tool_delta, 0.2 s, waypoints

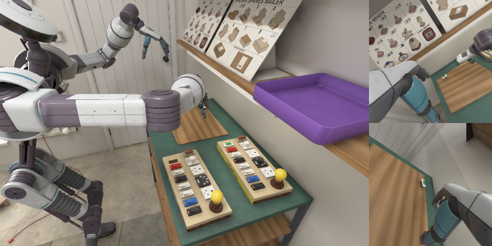R 119 605 1048, 33 94 -6, 24 -2 97, 60, tips 21 3 153, 21 113 155, 9 54 93. L -184 315 1227, 0 100 0, -96 0 -29, 119, tips 22 14 152, 30 -130 154, 6 -130 154. Base. Camera 727, -1 55 83, 100 2 0

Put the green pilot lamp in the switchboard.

R515563496492496478501t500500500i500500500m500500500 L500500500500500500500 B500500500
